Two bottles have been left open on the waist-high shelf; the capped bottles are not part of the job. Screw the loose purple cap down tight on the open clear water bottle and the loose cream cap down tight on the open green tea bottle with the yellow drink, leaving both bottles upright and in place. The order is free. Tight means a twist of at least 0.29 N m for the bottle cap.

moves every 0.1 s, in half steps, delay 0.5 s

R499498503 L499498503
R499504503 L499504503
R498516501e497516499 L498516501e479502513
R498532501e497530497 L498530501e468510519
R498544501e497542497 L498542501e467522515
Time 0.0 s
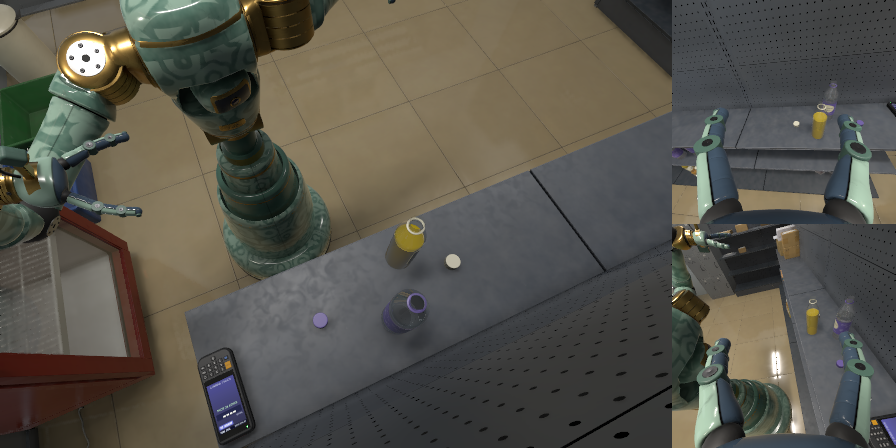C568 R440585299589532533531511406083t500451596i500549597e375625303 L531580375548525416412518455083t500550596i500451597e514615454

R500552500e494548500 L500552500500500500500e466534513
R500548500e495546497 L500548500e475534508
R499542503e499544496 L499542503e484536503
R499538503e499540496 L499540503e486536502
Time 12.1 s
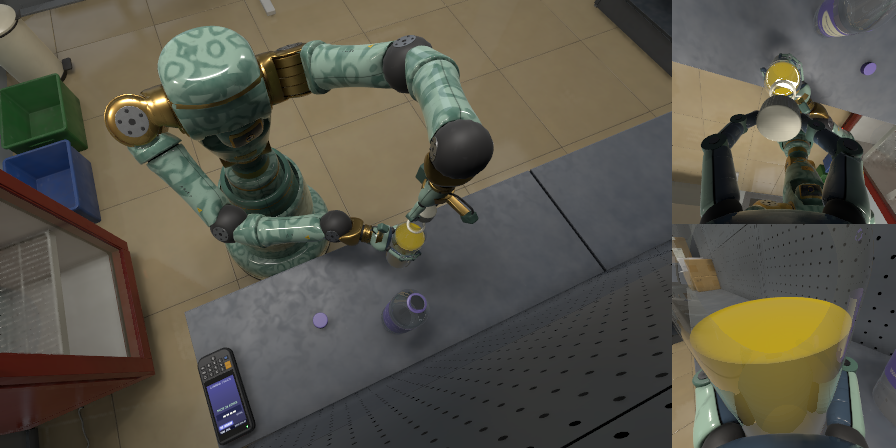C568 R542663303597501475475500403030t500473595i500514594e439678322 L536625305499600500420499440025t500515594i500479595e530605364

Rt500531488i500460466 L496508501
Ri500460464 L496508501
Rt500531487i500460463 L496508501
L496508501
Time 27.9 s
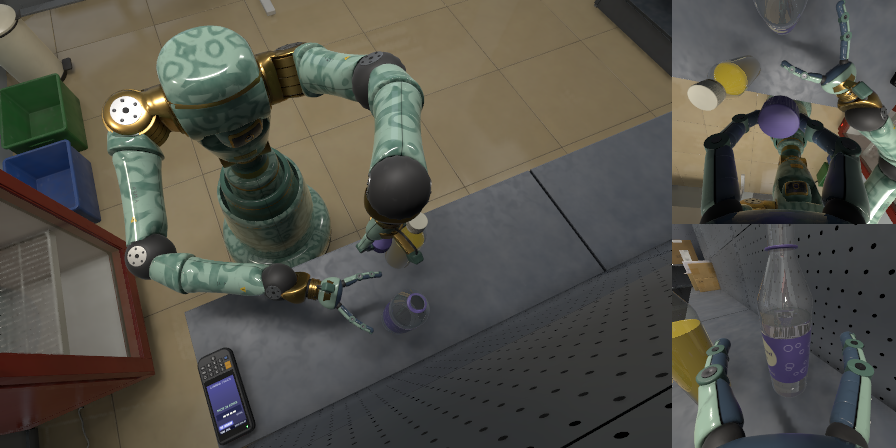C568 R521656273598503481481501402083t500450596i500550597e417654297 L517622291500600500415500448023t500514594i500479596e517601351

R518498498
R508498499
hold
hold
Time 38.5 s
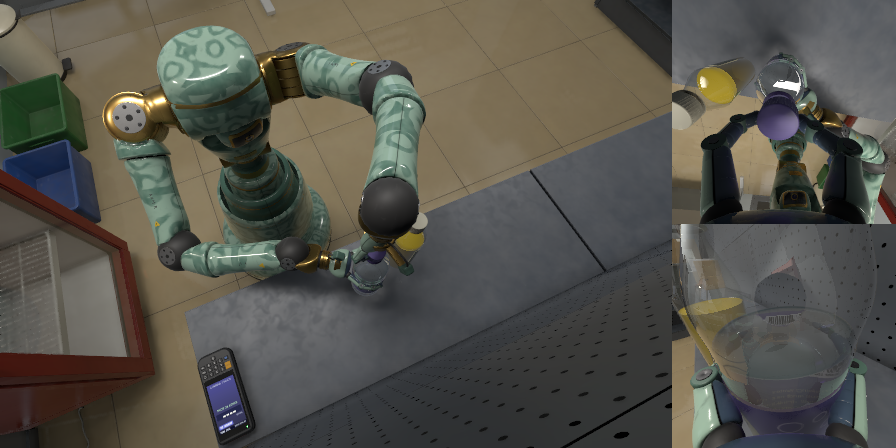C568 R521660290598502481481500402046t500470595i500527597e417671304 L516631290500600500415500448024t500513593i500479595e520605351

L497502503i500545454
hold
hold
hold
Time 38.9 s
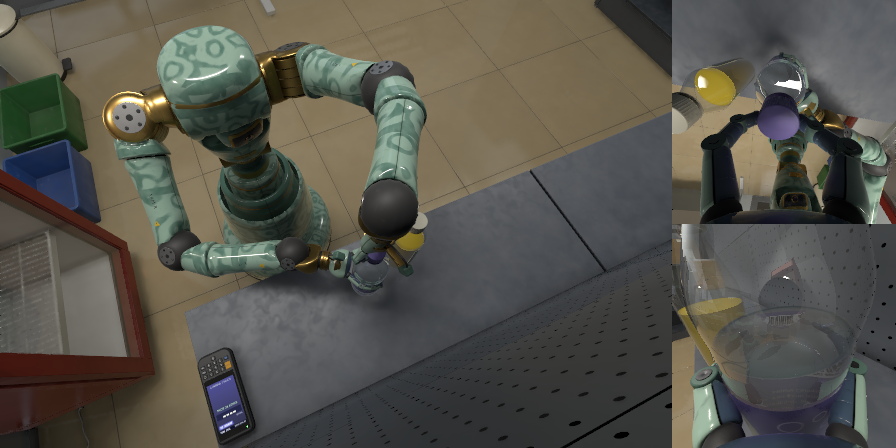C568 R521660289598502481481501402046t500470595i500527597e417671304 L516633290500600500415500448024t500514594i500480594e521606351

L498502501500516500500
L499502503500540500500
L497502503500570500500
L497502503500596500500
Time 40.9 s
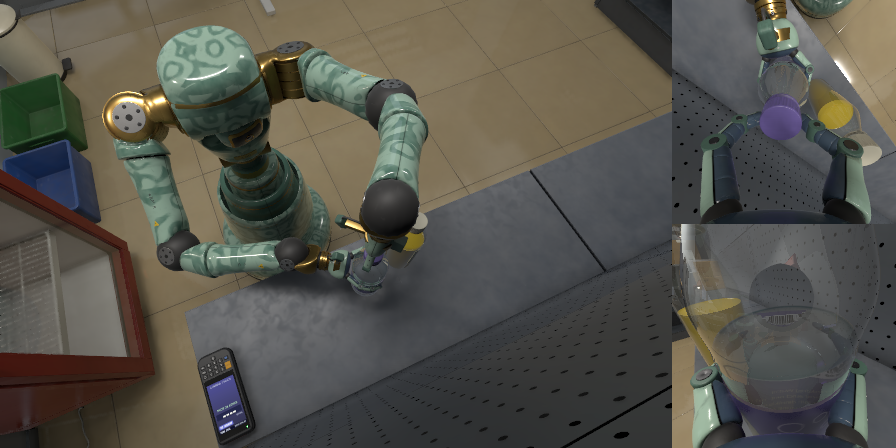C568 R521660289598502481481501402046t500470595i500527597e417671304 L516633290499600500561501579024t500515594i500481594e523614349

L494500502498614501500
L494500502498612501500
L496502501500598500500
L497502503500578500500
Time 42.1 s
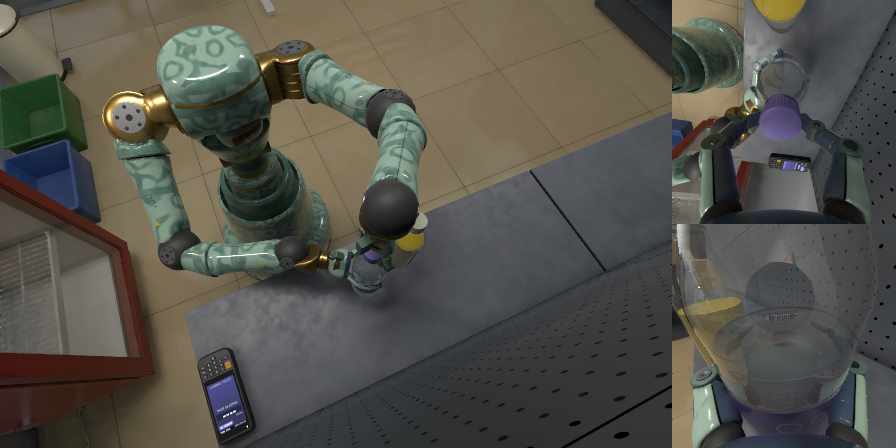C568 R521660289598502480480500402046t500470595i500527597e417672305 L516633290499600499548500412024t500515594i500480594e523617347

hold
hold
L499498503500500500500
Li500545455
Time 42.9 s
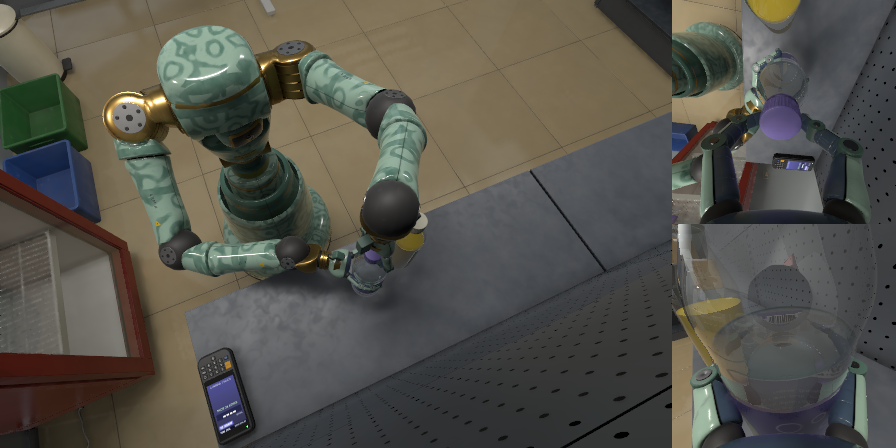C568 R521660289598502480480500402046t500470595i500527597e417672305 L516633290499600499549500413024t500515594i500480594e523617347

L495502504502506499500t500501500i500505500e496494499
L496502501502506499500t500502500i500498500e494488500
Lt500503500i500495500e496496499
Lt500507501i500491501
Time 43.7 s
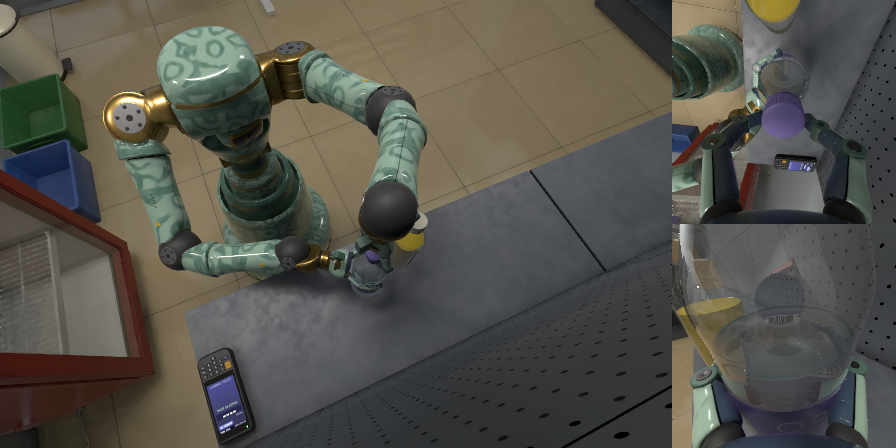C568 R521660289598502481481500402046t500470595i500527597e417672304 L516634290500600500546500411029t500519594i500479594e523616348

L492458515492500496500e497470511
L491448524486500494500e506454532
L489458531483500493500e515462541
L487474532481500493500e522478541
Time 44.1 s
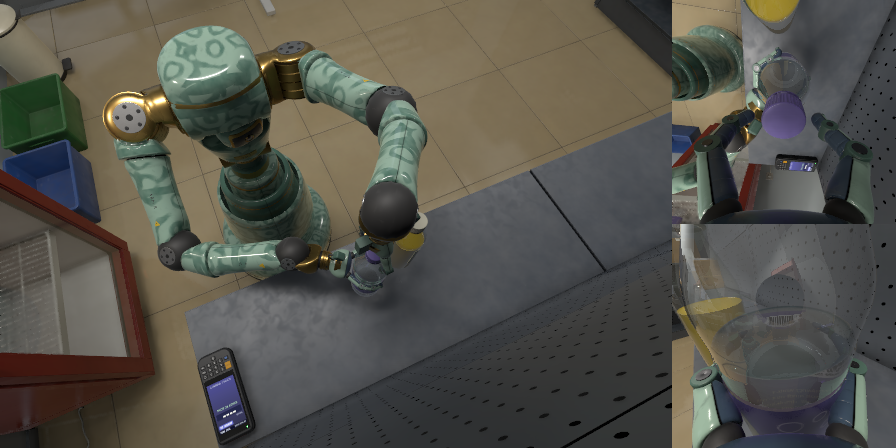C568 R521660289598502481481500402046t500470595i500527597e417671304 L516633290500600500546500411046t500529596i500471596e523615348

R500494500 L489488525486500496500e518490530
R503490495 L492494515492500496500
R512486486
R521488474 L497498503498500501500
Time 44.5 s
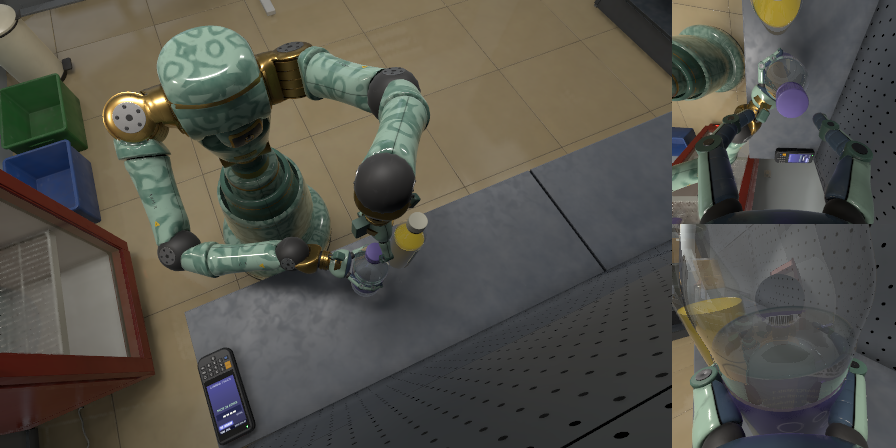C568 R521660289598502481481500402046t500470595i500527597e417671304 L514624294504600491546491412046t500529597i500472597e524608354

R527490468
R531492465500498500500
R532494462
R531498460501500502500
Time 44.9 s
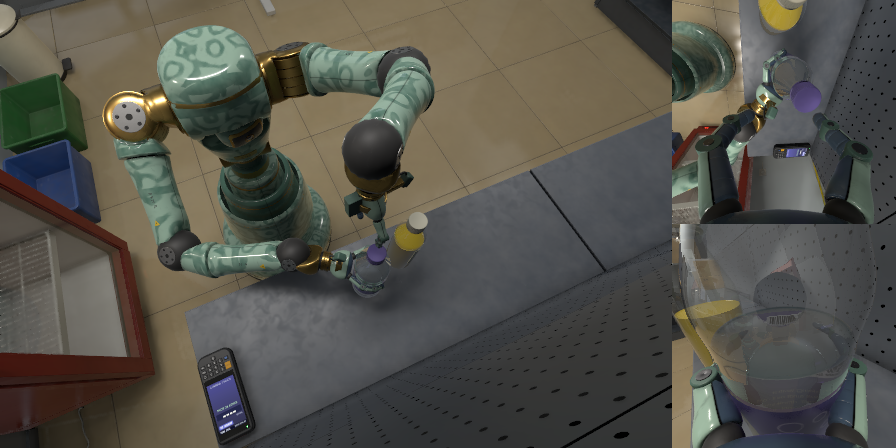C568 R523659288598502481481500402046t500470595i500527597e419669303 L513623297506599484545483412046t500529597i500472597e527606359

R528500464
R525502467
R519504475
R513502481500500500500
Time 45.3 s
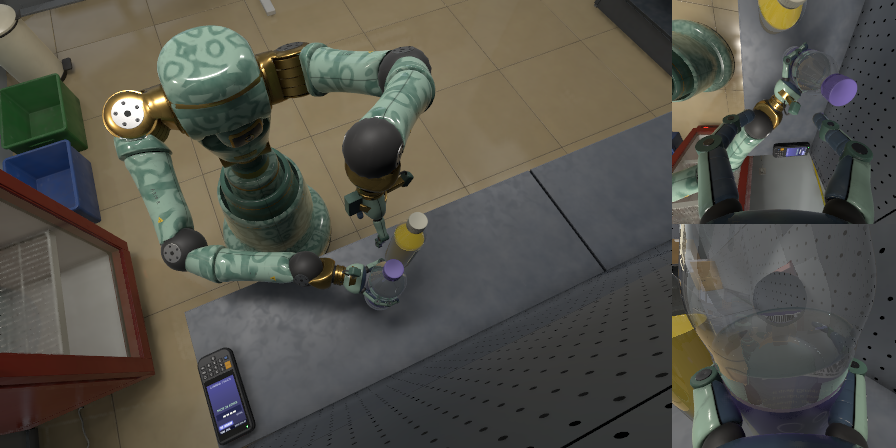C568 R530658280598502482482500402046t500470595i500527597e426660301 L513623297506599484545483413046t500529597i500472597e528606359

R505502490
R499502498
hold
Ri500450474
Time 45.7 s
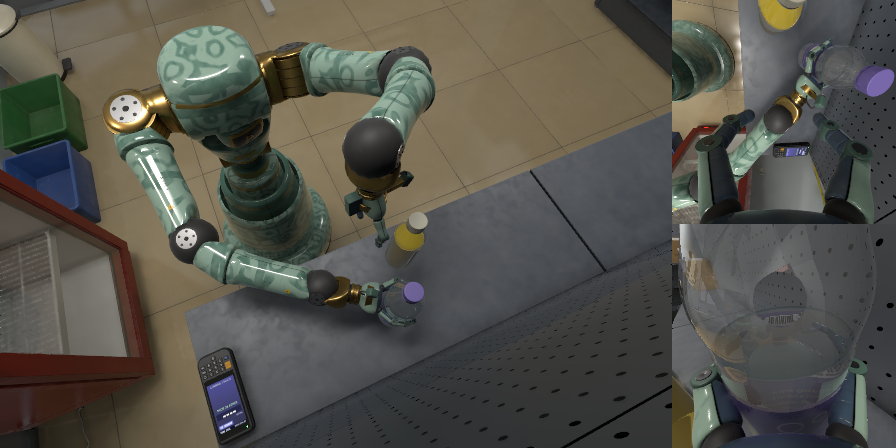C568 R536660272598503482482501402046t500470595i500527597e435649303 L513623297506599484545483413046t500529597i500472597e528606359

hold
hold
Rt500521497i500471493
R493500504t500501500i500499501
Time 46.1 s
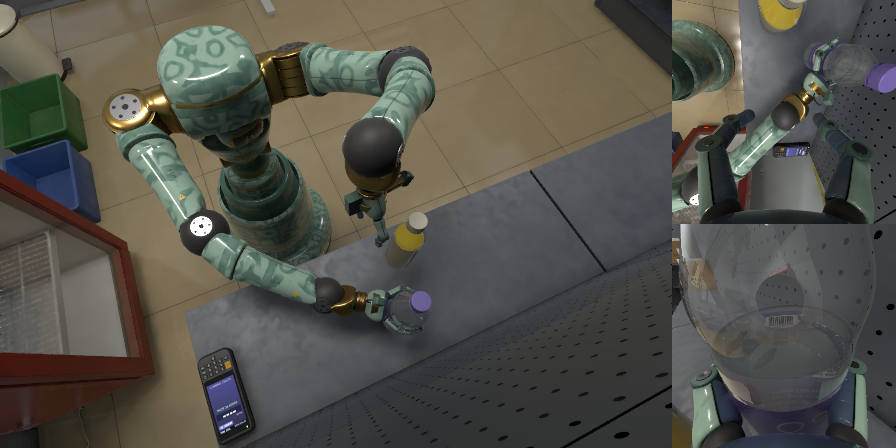C568 R538660270598502482482501402046t500470595i500527597e439647305 L513622297506599484545483413046t500529597i500472597e528606359

Rt500498500i500502500
R495500504t500497500i500503500
R497500503t500492500i500510499
Rt500483500i500522498
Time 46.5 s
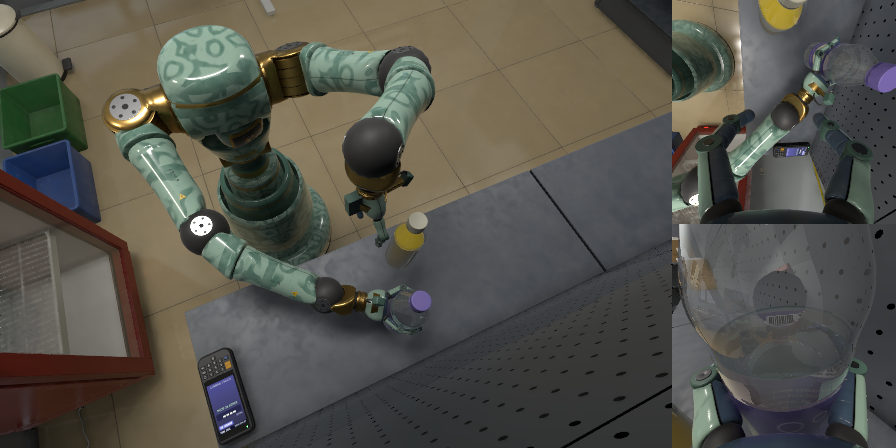C568 R538660270598503482482500402046t500470595i500527597e439647305 L513623297506599484546483413046t500529597i500472597e528606359

Ri500522497
Rt500492500i500511499
Ri500501500
Rt500501501i500497501
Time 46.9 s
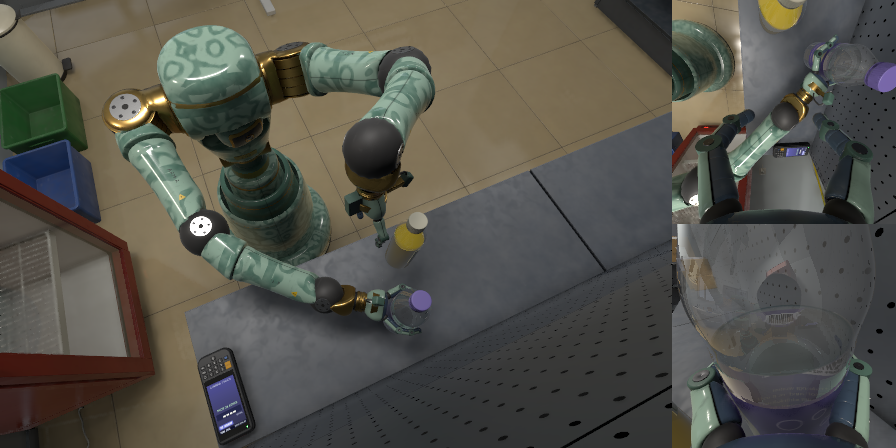C568 R538660270598503482482501402058t500463596i500533597e439647305 L513623297506599484545483413046t500529597i500472597e528606359

Ri500497501
R493498504
R487498504i500498500
R475498506
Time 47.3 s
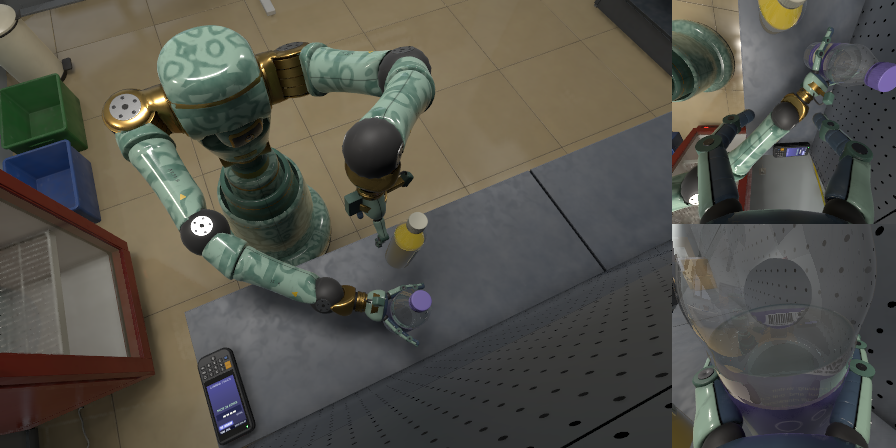C568 R538661270598503482482501402083t500449596i500552596e439647305 L513623297506599484545483413046t500529597i500472597e528606359

R445498513i500499500
R416498519i500501500
R392488518498500501500
R389482519499502503500
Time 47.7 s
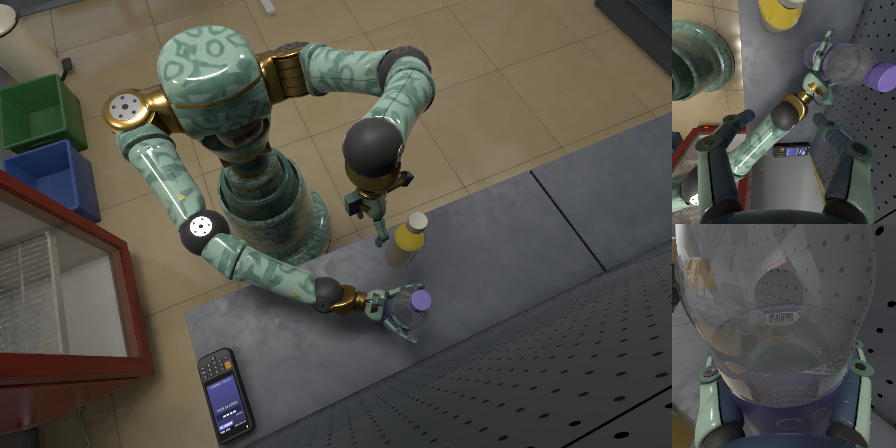C568 R537661270598503482482501402083t500450597i500549597e438647304 L513623297506599484546483413046t500529597i500472597e528606359

R411482523500500500500
R440486523501498497500
R465488515
R478492505499498498500
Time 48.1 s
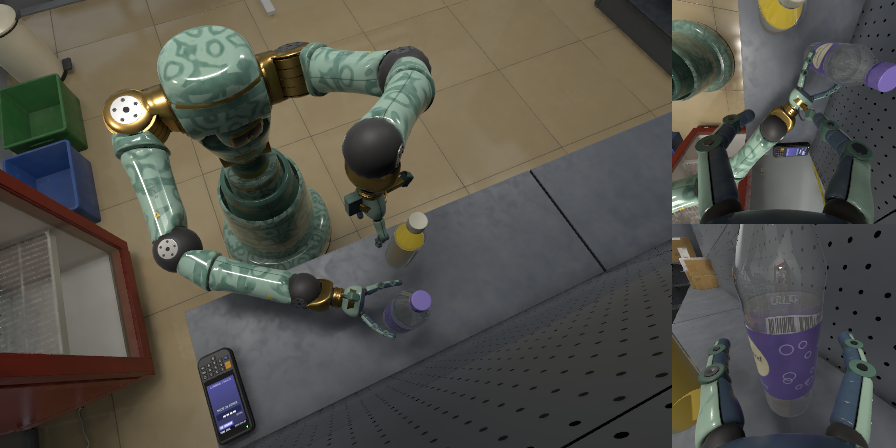C568 R521660272598503482482500402083t500450597i500549597e418657298 L513623297506599484546483413046t500529597i500472597e528606359

R488494502
hold
hold
hold
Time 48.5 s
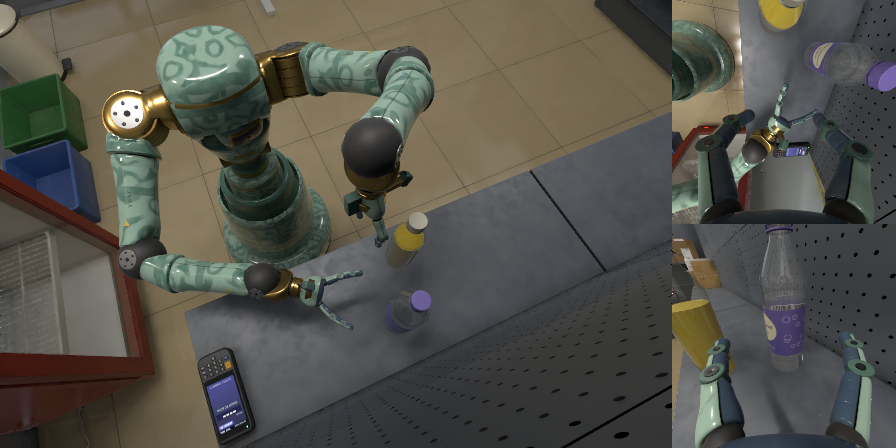C568 R507657276598503481481501402083t500450597i500549597e403662297 L513622297506599484546483413046t500529597i500472597e528606359

hold
hold
R503498501
hold
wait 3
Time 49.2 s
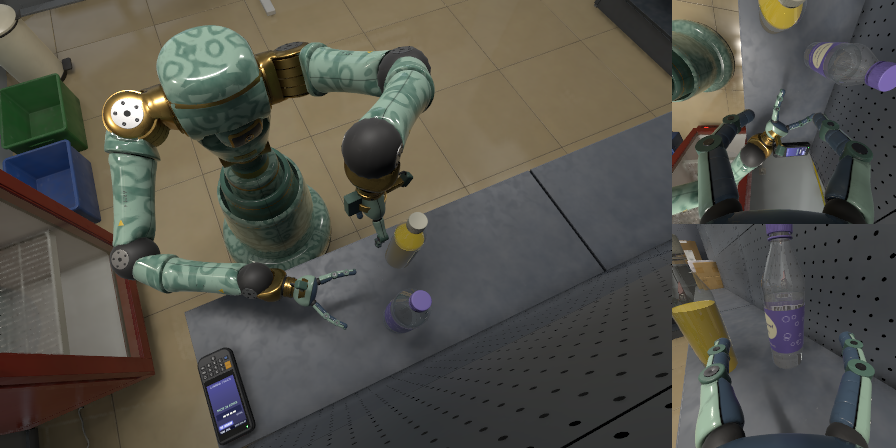C568 R505657276598503482482500402083t500450597i500549597e401661297 L513623297506599484545483413046t500529597i500472597e528606359

hold
hold
hold
hold
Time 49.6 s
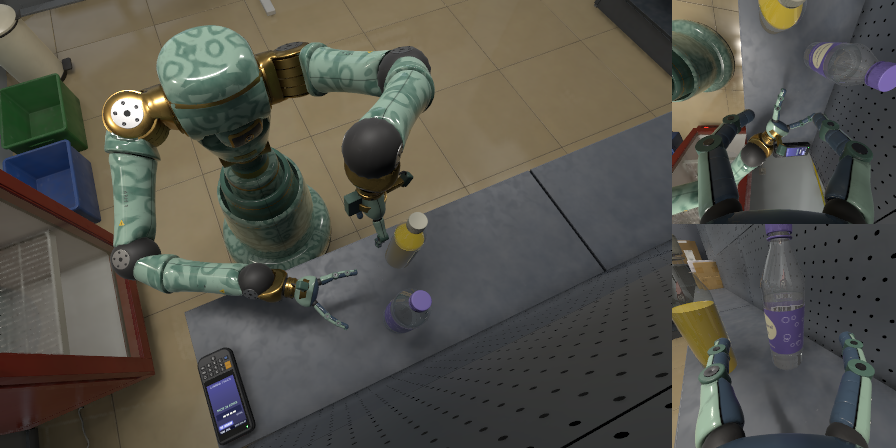C568 R506657276598503482482500402083t500450597i500549597e402661297 L513623297506599484545483413046t500529597i500472597e528606359

hold
hold
hold
hold
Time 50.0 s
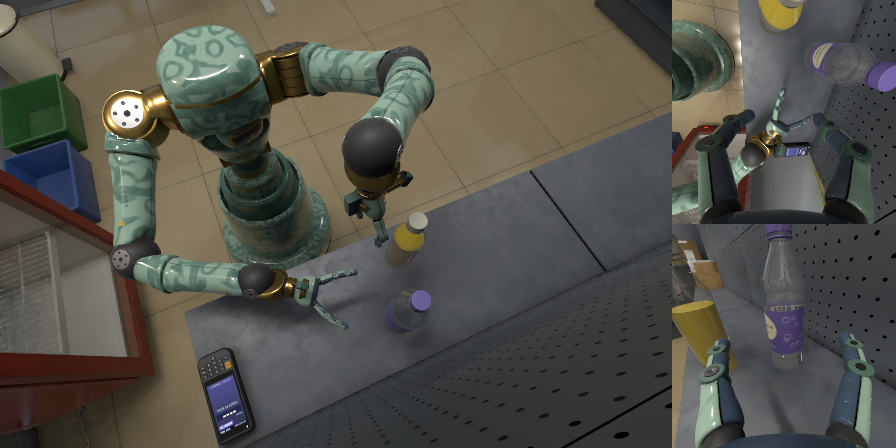C568 R506657276598503482482500402083t500450597i500549597e402661297 L513623297506599484546483413046t500529597i500472597e528606359

hold
hold
hold
hold
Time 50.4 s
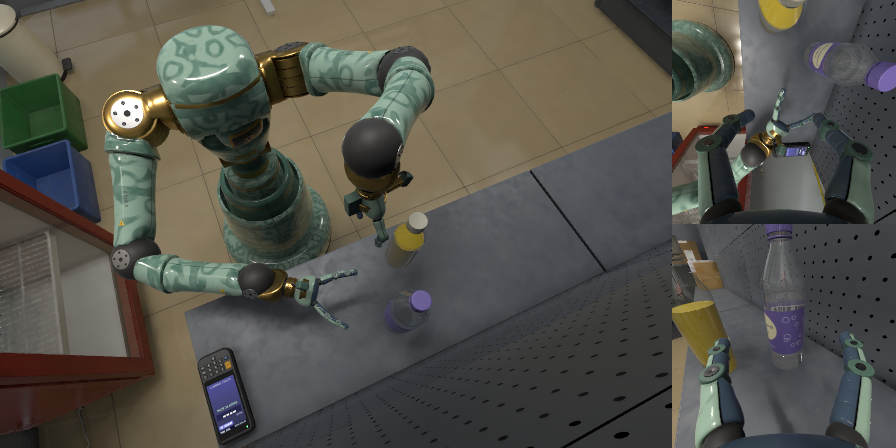C568 R506657276598503482482500402083t500450597i500549597e402661297 L513623297506599484546483413046t500529597i500472597e528606359

done
